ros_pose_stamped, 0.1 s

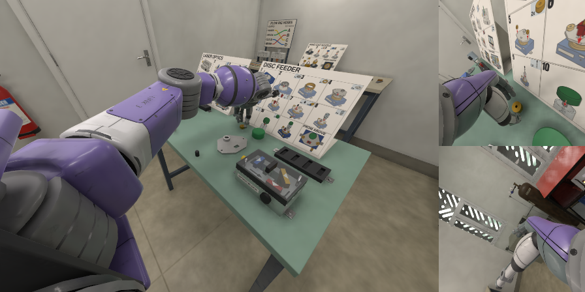R 454 -298 496, 96 28 5, 28 -95 -11, 96, tips 15 -12 123, 21 106 124, 4 106 125, -13 107 122. L 663 472 34, 0 0 -100, -34 -94 0, 39, tips 15 -20 124, 23 -74 126, 7 -74 125, -10 -40 66. Base. Head 49 37. Camera 168 66 376, 52 60 -61, 76 -65 0
right_pose: {position: {x: 0.4537, y: -0.2979, z: 0.4957}, orientation: {x: -0.688, y: -0.058, z: -0.710, w: 0.140}}
right_gripper: {position: 0.0960}
right_thumb: {thumb_x: 0.0149, thumb_y: -0.0120, thumb_z: 0.1231}
right_index: {index_x: 0.0211, index_y: 0.1056, index_z: 0.1242}
right_middle: {middle_x: 0.0039, middle_y: 0.1063, middle_z: 0.1253}
right_ring: {ring_x: -0.0126, ring_y: 0.1067, ring_z: 0.1216}
left_pose: {position: {x: 0.6630, y: 0.4723, z: 0.0344}, orientation: {x: -0.985, y: 0.172, z: -0.002, w: 0.000}}
left_gripper: {position: 0.0394}
left_thumb: {thumb_x: 0.0149, thumb_y: -0.0196, thumb_z: 0.1244}
left_index: {index_x: 0.0234, index_y: -0.0739, index_z: 0.1257}
left_middle: {middle_x: 0.0065, middle_y: -0.0740, middle_z: 0.1251}
left_ring: {ring_x: -0.0100, ring_y: -0.0404, ring_z: 0.0662}
base: {forward: 0.0000, left: 0.0000, turn_left: 0.000}
head: {pan: 0.863, tilt: 0.654}

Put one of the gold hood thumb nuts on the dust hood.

right_pose: {position: {x: 0.4537, y: -0.2981, z: 0.4958}, orientation: {x: -0.688, y: -0.058, z: -0.710, w: 0.140}}
left_pose: {position: {x: 0.6625, y: 0.4727, z: 0.0223}, orientation: {x: -0.985, y: 0.170, z: 0.001, w: 0.002}}
left_gripper: {position: 0.0396}
left_thumb: {thumb_x: 0.0150, thumb_y: -0.0194, thumb_z: 0.1244}
left_middle: {middle_x: 0.0068, middle_y: -0.0748, middle_z: 0.1255}
left_ring: {ring_x: -0.0100, ring_y: -0.0404, ring_z: 0.0663}
base: {forward: -0.0001, left: 0.0002, turn_left: 0.000}
